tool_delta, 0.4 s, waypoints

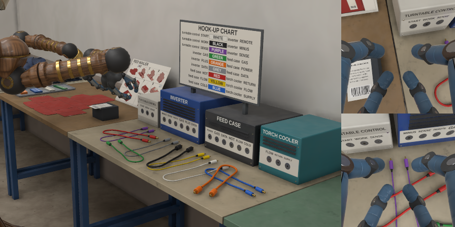R -210 599 2583, 60 71 35, -10 50 -86, 47, tips 0 -42 179, 42 0 179, 0 24 179, -24 0 179. L -346 597 2777, 64 70 32, 76 -50 -41, 48, tips 0 42 179, 42 0 179, 0 -25 179, -25 0 179. Base. Camera 821, 0 26 96, 100 -1 0

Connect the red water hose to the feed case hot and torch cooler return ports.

R505536518479511524500i500500500 L467520525487480524499t500500500i501500501m500500500r500500500 B500500500
